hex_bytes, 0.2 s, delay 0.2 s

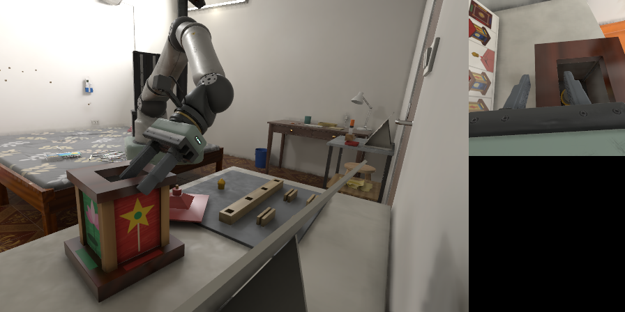R -151 150 383, -50 66 -56, -75 0 66, 50. Base. Camera 320, 2 25 97, 100 -7 0

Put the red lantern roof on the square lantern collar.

89980177A8008008008AD800800800
